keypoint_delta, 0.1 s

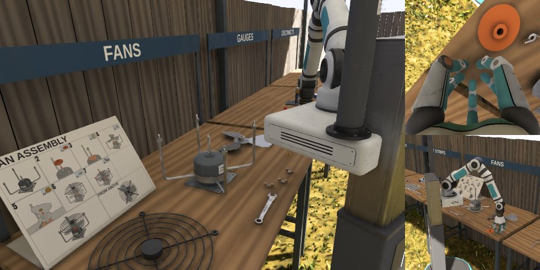R 472 494 1267, 0 100 0, -79 0 61, 35, tips 0 -26 147, 24 -8 147, 15 21 146, -15 21 146, -25 -8 147. Base. Camera 526, -2 35 94, 100 6 0

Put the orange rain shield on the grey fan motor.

R500500500503500497496500503t500500500i500500500m500500500r501500499l500500500 B500500500
